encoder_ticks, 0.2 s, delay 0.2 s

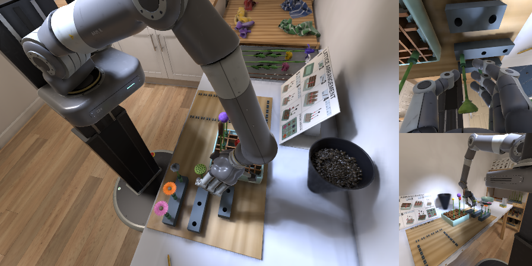R joints -18 62 -4 94 -23 64 76, 478 68 146, -45 -27 -85, 31 -94 14, 25, tips 0 -25 175, 30 23 178, 0 23 178, -30 24 178. Torso joints 928. Base. Camera 682 -148 835, -42 42 -80, 79 60 -10
1842,2750,2000,3114,1786,2781,2914,25,0,-25,175,30,23,178,0,23,178,-30,24,178,928,0,0,2048

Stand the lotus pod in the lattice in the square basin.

1840,2732,1999,3166,1798,2742,2930,20,0,-22,175,30,21,179,0,21,179,-30,22,178,928,0,0,2048
